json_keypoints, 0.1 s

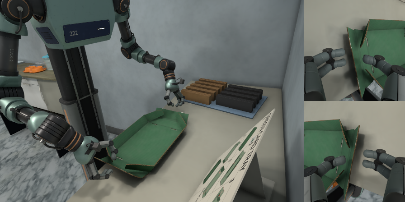R 427 -228 76, 37 48 -80, 32 -87 -37, 32, tips 0 -25 129, 12 25 130, -12 24 129. L 385 248 77, 45 -40 -80, -16 -91 37, 33, tips 0 25 128, 12 -26 131, -12 -24 130. Base. Camera 876 -508 547, -59 68 -43, 78 62 -9
{"right": {"points": [382.6, -284.6, 172.0, 418.6, -204.8, 85.9, 435.3, -250.4, 66.4], "thumb": [0.0, -25.1, 128.5], "index": [11.5, 25.2, 130.2], "middle": [-11.5, 23.6, 129.2]}, "left": {"points": [330.7, 296.1, 172.2, 380.5, 223.6, 86.4, 389.1, 272.1, 66.8], "thumb": [0.0, 25.0, 128.4], "index": [11.5, -26.0, 130.9], "middle": [-11.5, -24.0, 130.0]}, "base": [0.0, 0.0, 0.000]}

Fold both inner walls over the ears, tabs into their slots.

{"right": {"points": [384.0, -288.6, 171.0, 419.1, -206.3, 85.7, 437.7, -258.1, 63.9], "thumb": [0.0, -28.6, 129.2], "index": [11.5, 28.2, 130.2], "middle": [-11.5, 28.0, 130.3]}, "left": {"points": [330.4, 299.6, 171.3, 380.4, 225.4, 86.0, 389.4, 279.6, 64.6], "thumb": [0.0, 28.6, 129.3], "index": [11.5, -28.1, 130.9], "middle": [-11.5, -27.9, 130.9]}}
